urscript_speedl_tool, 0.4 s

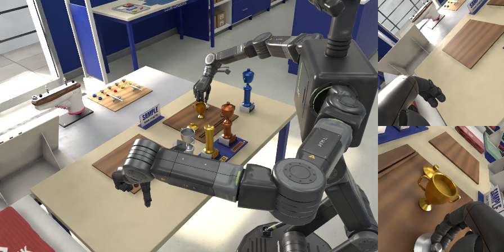R 29 885 1472, -4 100 -5, -63 -7 -77, 11, tips 15 33 125, 24 59 125, 6 57 125, -10 40 66, -21 39 60. L -167 630 595, 0 100 -1, 58 -1 -82, 65, tips 15 -7 124, 24 -87 126, 6 -87 125, -10 -40 66, -21 -39 59. Base. Camera 926, -3 58 82, 100 6 0

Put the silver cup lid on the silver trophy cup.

speedl(in_tool([0.000, 0.002, -0.032, 0.00, 0.00, 0.00]), a=5) # right
rq_move(255) # right
set_thumb([0.002, 0.019, -0.007]) # right
set_index([0.000, -0.010, -0.002]) # right
set_middle([-0.002, -0.006, -0.002]) # right
set_ring([0.000, 0.002, -0.010]) # right
set_little([-0.001, 0.000, -0.007]) # right
speedl(in_tool([0.000, 0.000, 0.000, 0.00, 0.00, 0.00]), a=5) # left
rq_move(82) # left
set_thumb([0.000, 0.000, 0.000]) # left
set_index([0.000, 0.000, 0.000]) # left
set_middle([0.000, 0.000, 0.000]) # left
set_ring([0.000, 0.000, 0.000]) # left
set_little([0.000, 0.000, 0.000]) # left
set_base([0.000, 0.000, 0.000])
